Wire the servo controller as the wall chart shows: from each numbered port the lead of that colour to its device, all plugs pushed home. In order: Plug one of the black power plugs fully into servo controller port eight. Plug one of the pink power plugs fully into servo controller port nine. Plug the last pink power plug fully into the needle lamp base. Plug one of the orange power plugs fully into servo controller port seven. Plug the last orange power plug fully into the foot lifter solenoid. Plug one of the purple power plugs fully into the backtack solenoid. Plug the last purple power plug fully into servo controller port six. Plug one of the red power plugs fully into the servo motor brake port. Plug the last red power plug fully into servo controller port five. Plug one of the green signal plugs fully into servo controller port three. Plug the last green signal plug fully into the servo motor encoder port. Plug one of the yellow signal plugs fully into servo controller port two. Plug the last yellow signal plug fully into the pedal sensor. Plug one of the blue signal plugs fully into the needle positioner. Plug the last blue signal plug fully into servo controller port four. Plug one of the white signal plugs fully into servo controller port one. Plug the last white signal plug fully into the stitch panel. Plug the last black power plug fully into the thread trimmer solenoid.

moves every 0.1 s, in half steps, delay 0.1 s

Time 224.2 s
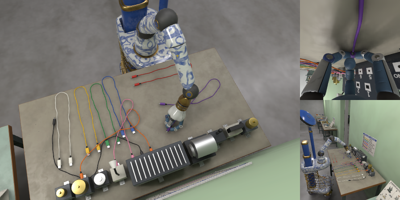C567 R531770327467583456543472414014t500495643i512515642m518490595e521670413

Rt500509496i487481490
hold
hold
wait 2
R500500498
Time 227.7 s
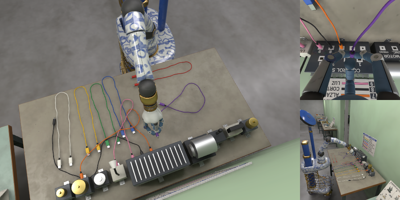C567 R514746313518584448596474490014t500493645i510513642m518490595e486664420

R512558477494500496500
R512550475496500498500
R512538473
R508522475500500498500
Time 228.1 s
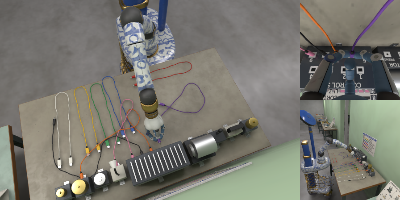C567 R516758308521581446595470492014t500493645i510513642m518490595e485669412

R508508479
R505502486
R503500492
hold
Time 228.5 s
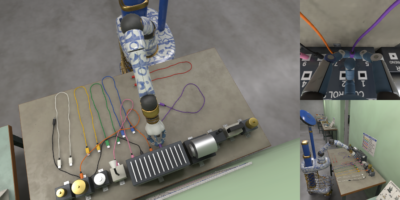C567 R518761304522581446595470492014t500493645i510513642m518490595e485673408

hold
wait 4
R500498498
R500498494
R502500494
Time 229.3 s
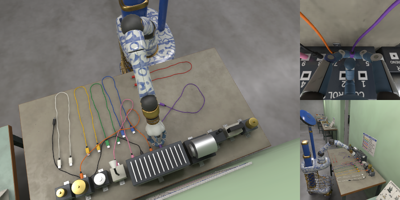C567 R518761303522581446595470492014t500493645i510513642m518490595e486673408

R504500494
R504498494
R507498489
R509498487
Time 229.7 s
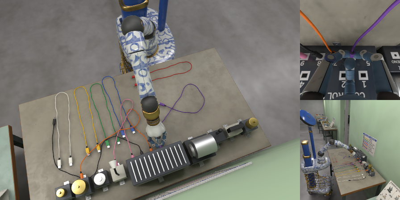C567 R519761302522581446595470492014t500493645i511513642m518490595e486674407

R509500489
hold
hold
hold
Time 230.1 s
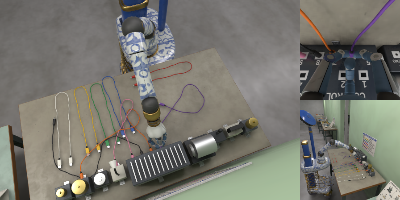C567 R519760301521581446595470492014t500492646i512511642m518490595e487674406

Rt500485501i515508500
Rt500481501i518506502
Rt500481500i520507502
Rt500499497i510504503
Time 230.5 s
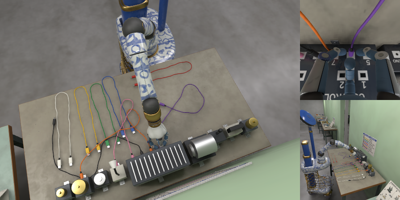C567 R520761300522581446595470492033t500477647i524515643m518490595e487674405

Rt500513494i500500503
Rt500518492i495498502
Ri494497501
Rt500506497i496498501
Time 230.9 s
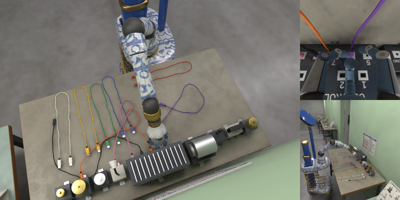C567 R520760300522581446595470492026t500489639i527516646m518490595e487674405

hold
hold
R497500508502500502500
R495502516504502504500
R494504521506504504500
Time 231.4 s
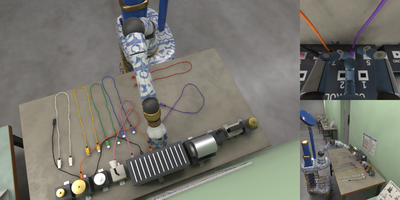C567 R520761300521581446595470492022t500492638i525515647m518490595e487674406

R495504516
R497502510504502502500
hold
hold
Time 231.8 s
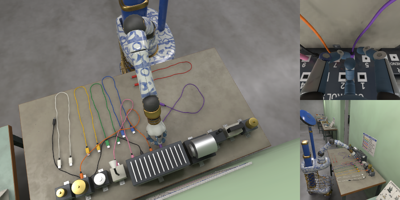C567 R518761304519584448595472489022t500492638i525515647m518490595e488673407

hold
Rt500506501i488493502
Rt500504503i483490497
Rt500502503i481489494
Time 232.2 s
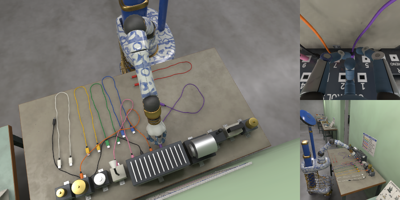C567 R518761304518584449595472489016t500495639i520512648m518490595e488673407

Rt500502501i479487489
Rt500507496i479486486
Rt500511491i479486484
Rt500511491i479485483
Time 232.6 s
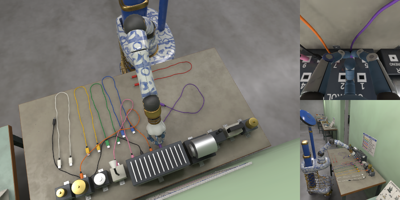C567 R518761305518584449596473489010t500493642i510506645m518490595e488672407

Rt500511491
Rt500513490
Rt500507495i483487485
Rt500501501
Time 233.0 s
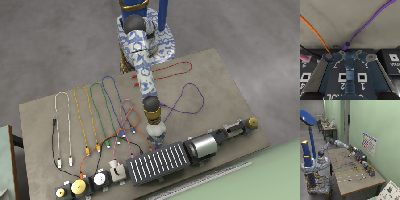C567 R518761304518584449595472489005t500497639i505505643m518490595e488673407

Rt500499503
R500498500t500499503
R498494506t500500502
R495486516
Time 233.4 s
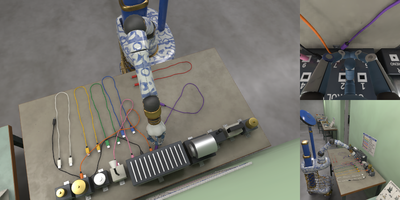C567 R518761304518584449595472489006t500494642i505503642m518490595e488673407

R490474531
R485460541
R495462546
R514472549500498500500t500502500
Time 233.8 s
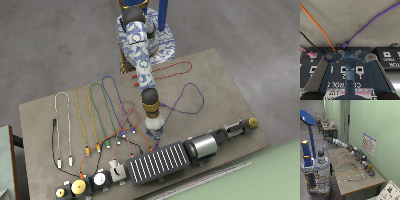C567 R516755311518584448595472489006t500494642i505503642m518490595e487668414

R536482557
R555488570
R568492577
R570496579
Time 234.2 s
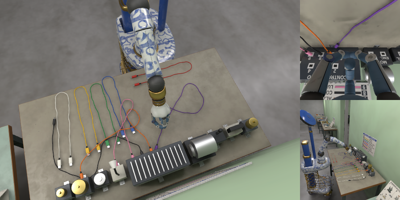C567 R525751325518583448596472490006t500494642i505503643m518490595e491661424

R572498579
R572500577
R574504577
R574506577
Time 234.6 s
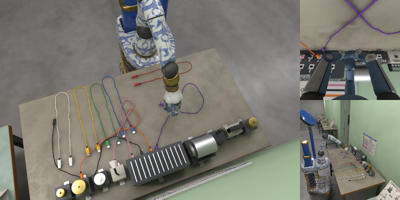C567 R540751341518583448596473490006t500494642i505503643m518490595e500656436

R576508575
R576510577
R574516575
R574520573
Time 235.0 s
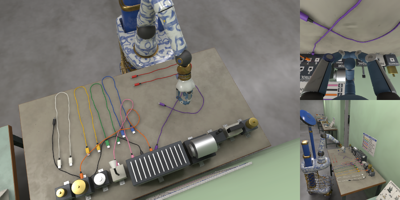C567 R556753358518584448596473490006t500494642i505503643m518490595e506654444

R560524558
R539526537
R517518517
R506508506
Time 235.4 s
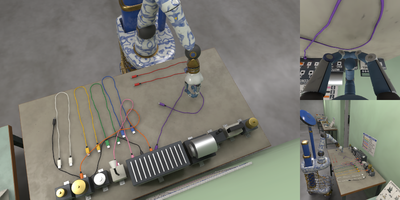C567 R566757368518584448596473490006t500494642i505503643m518490595e510654445

hold
hold
Rt500506498i486490491
Rt500511494i515507502
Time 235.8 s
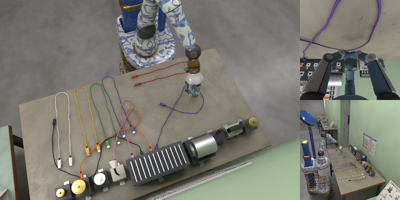C567 R567758369518584449596473490006t500494642i505504643m518490595e510654445

Ri515508502
Ri516508502
Ri515508502
Rt500501500
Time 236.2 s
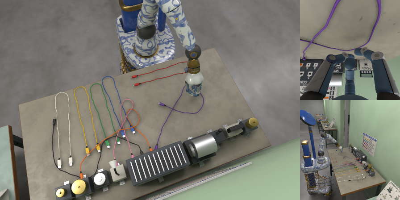C567 R567758369518584449596473490017t500505636i520512645m518490595e510654445

Ri507504501
hold
hold
R500508502
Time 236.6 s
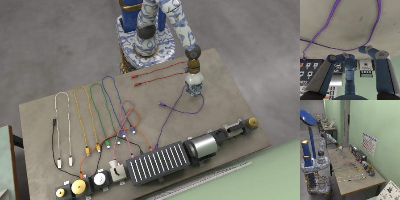C567 R567758369518584449596473490024t500505637i529517647m518490595e510654445

R498518504
R498520504
R500520502
R500522500
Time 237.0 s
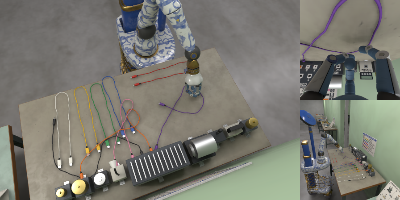C567 R567762369518584449596473490024t500505637i529517647m518490595e511655444

R500526500
R500522500
R504516504
R521506514
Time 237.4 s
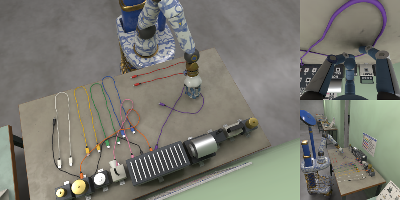C567 R567767369518584449596473490024t500505637i529517647m518490595e513656441

R542502527i503500500
R555502532i506501501
R557502534i509501502
R555500536i512502503e519508491
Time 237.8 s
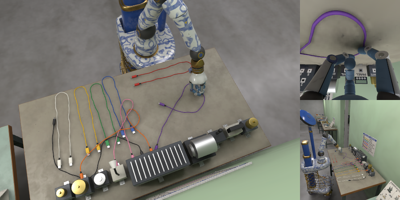C567 R576767375518584449596473489022t500505637i526516645m518490595e517657440

R555502536i515503503
R555502534i517505503
R559504536i519506503
R557504536i519507503
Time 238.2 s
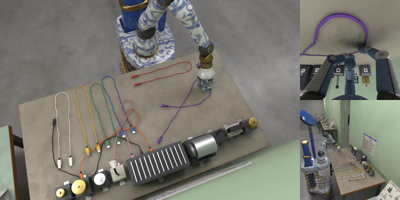C567 R586767381518584449596473489023t500505637i528516646m518490595e521658438

R553504532i519507503
R523504512i519507503
R494504494
R481498487i517505502
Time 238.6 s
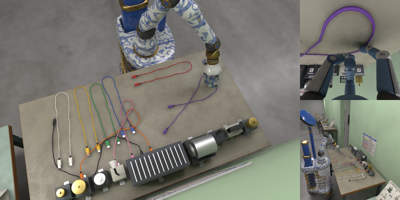C567 R595766387518584449596473489026t500505637i532519647m518490595e525660438

R485492489i512500502
R491476493i504493500
R496464498i499491499
R498472500i497494499
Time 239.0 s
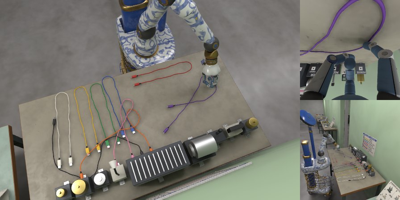C567 R592764385519584449596473490033t500505637i542521649m518490595e522658439

hold
hold
hold
R481492491498508500500t500491499i480494491m491505518
R460486479500516500500t500475496i478495484m468518536
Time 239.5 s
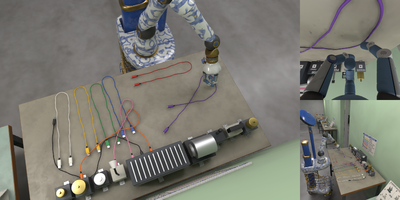C567 R592760385518584449596473490029t500505637i539515648m518490595e521657441

R441484460500526500500t500476496i486498486m465520532
R430488443500534500500t500482498m471517520
R425492431500536500500t500492499
R424494427500536500500t500497500
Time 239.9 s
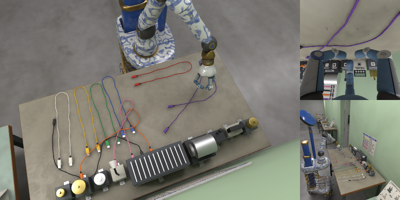C567 R583758379511584446593473476018t500482633i519510633m490505628e517656442

R426496425500536500500
R426496425498536500500
R426498423498536502500
R426500423500536502500
